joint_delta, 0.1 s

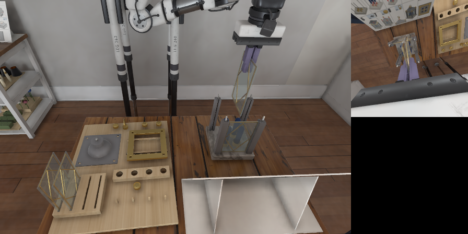R joints -78 107 77 81 74 104 -5, 691 318 384, 1 0 -100, -3 -100 0, 3. Torso joints 673. Base. Camera 1183 65 646, -74 8 -67, 8 100 3

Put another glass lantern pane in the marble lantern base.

R474499504436518514595497
